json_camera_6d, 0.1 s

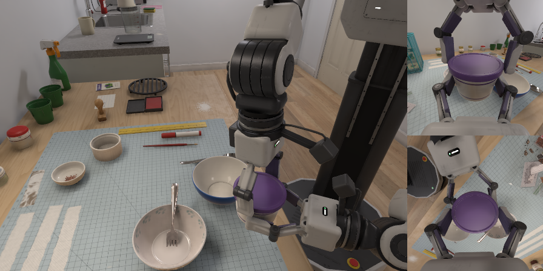R 98 99 452, 10 86 51, -59 46 -66, 91. L 94 122 470, -93 -20 30, 36 -53 76, 76. Camera 514, -1 -82 -57
{"right": {"position": [0.098, 0.099, 0.452], "rotation": [0.800, 0.231, -0.553, -0.590, 0.463, -0.661], "gripper": 0.091}, "left": {"position": [0.094, 0.122, 0.470], "rotation": [-0.007, -0.821, -0.570, 0.362, -0.534, 0.764], "gripper": 0.076}}

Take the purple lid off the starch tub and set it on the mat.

{"right": {"position": [0.097, 0.091, 0.447], "rotation": [0.800, 0.230, -0.554, -0.591, 0.462, -0.662], "gripper": 0.080}, "left": {"position": [0.094, 0.122, 0.471], "rotation": [-0.007, -0.823, -0.568, 0.362, -0.532, 0.766], "gripper": 0.065}}
